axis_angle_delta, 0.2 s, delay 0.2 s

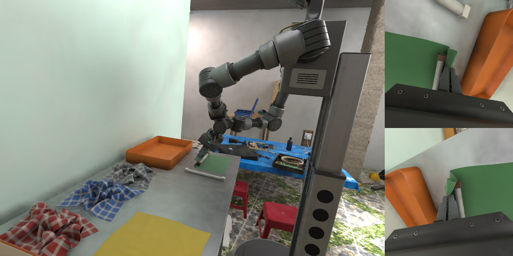R 499 -109 56, 47 4 -88, -88 -6 -47, 2. L 489 37 56, 48 2 -88, 88 6 48, 2. Base. Camera 143 1082 452, 35 -91 -21, -92 -38 8

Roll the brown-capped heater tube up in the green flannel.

right position: -1.6 -0.1 -0.2; rotation: 0.08 -1.00 -0.04 9.7; gripper: 0.0
left position: -1.6 0.0 -0.2; rotation: 0.09 -1.00 -0.01 9.2; gripper: 0.0
base: 0.0 0.0 0.0
